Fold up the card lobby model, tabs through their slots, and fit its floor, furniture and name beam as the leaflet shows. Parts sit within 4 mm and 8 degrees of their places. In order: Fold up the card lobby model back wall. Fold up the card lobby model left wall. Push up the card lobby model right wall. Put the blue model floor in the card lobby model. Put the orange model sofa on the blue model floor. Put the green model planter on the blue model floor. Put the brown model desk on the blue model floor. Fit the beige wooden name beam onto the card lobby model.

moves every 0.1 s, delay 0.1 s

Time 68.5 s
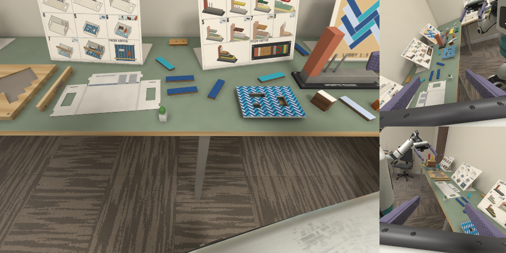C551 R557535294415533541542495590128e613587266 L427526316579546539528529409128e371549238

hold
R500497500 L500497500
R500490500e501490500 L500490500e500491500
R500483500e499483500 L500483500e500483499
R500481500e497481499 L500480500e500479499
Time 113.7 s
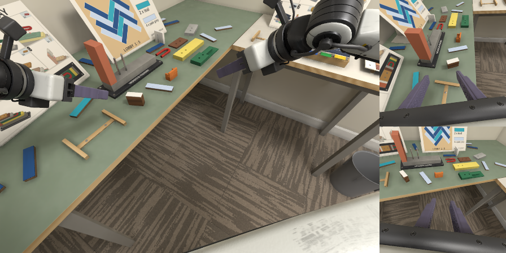C551 R526574364458569559582500558040e621537292 L431580347518571568597500474077e372538243

B556496431
B551497437
B544497446
B536498456
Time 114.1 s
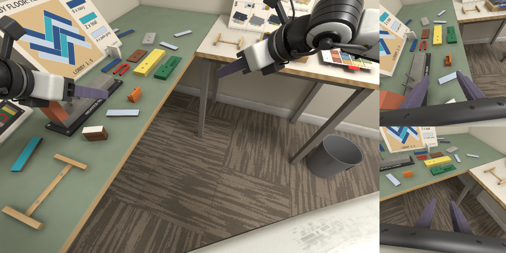C551 R526574364458569559581500558040e621537291 L431580347518571568597500474077e372538243

B527499468
R499499499 L499499498 B516500480
hold
L499499498
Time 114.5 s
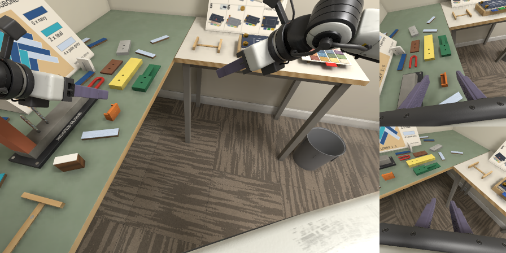C551 R526574364458569559581500558040e621537291 L431580347518571568597500474077e372538242

R500499499
hold
hold
hold
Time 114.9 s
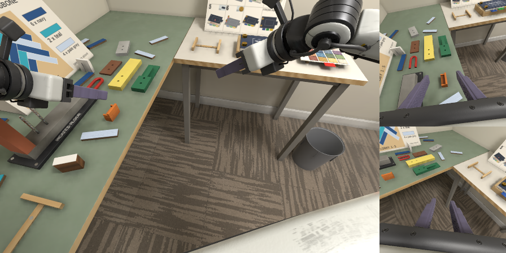C551 R525574364458569559581500558040e621537292 L430580347518571568597500474077e372538242

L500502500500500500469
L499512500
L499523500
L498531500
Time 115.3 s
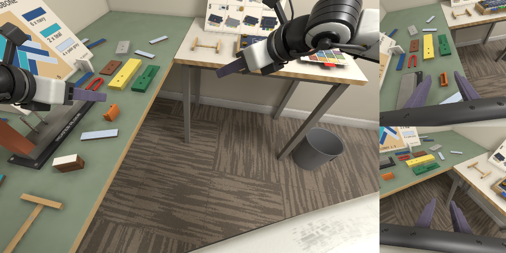C551 R525574364458569559581500558040e621537292 L430584347518571568597500474054e372539242

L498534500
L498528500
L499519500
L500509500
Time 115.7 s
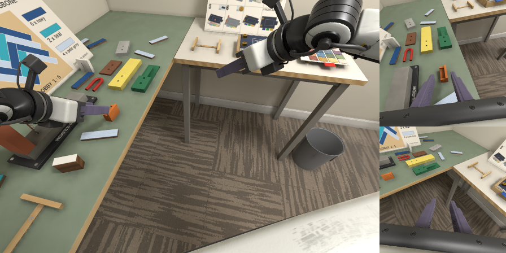C551 R525574364458569559581500558040e621537292 L429597347518571568597500474046e372545241

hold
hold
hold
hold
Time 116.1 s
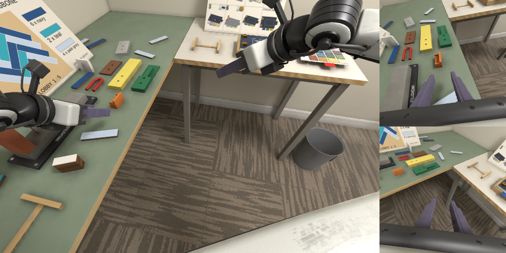C551 R525574364458569559581500558040e621537292 L429598347518571568597500474046e372546241

hold
L501494510
L501490521
L501494530e510496522
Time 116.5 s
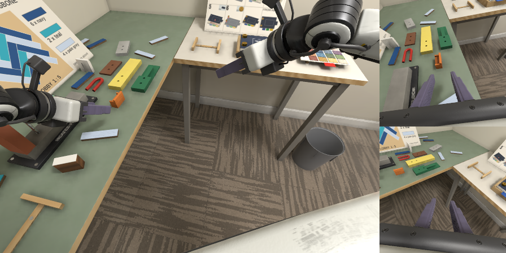C551 R525574364458569559582500558040e621537292 L429596350518571568597500474046e372546243

L501502533500501500500e513498525
L500506527
L500508517
L500505508
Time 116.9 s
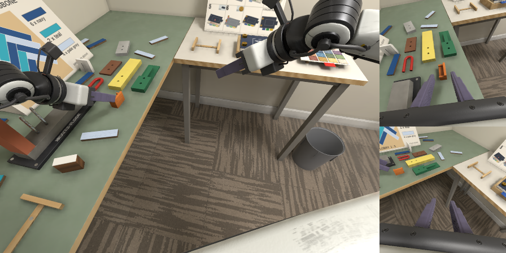C551 R525574364458569559582500558040e621537292 L430597363519571568596500473046e377545252

hold
hold
hold
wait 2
L502509507
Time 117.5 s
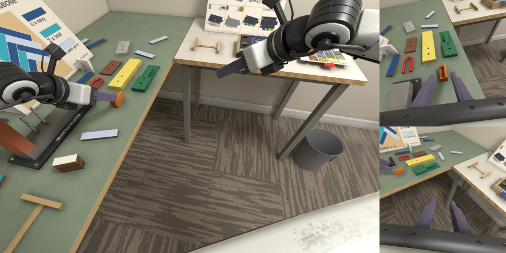C551 R525574364458569559581500558040e621537292 L430598364519571568596500474046e378546254

L504516515
L505518517
L505516516
L504515514
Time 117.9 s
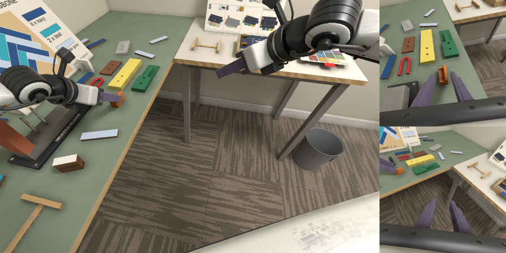C551 R525574364458569559582500558040e621537292 L431604369519571568596500473046e382549258

L503512512
L502507507
hold
hold
